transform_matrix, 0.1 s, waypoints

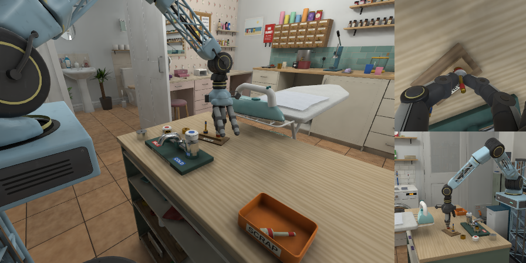R 706 71 67, -4 -8 -100, -45 -89 9, 5, tips 0 -14 177, 30 125 157, 0 15 178, -30 125 157. Camera 129 -455 386, 59 70 -40, 76 -65 -1
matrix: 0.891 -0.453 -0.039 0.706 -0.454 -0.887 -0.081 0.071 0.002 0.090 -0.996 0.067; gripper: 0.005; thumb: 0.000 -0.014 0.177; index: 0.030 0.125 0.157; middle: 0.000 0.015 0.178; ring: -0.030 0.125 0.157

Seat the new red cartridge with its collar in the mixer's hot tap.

matrix: 0.893 -0.449 -0.036 0.706 -0.451 -0.889 -0.077 0.071 0.002 0.085 -0.996 0.066; gripper: 0.000; thumb: 0.000 -0.007 0.172; index: 0.030 0.116 0.165; middle: 0.000 0.001 0.173; ring: -0.030 0.117 0.164
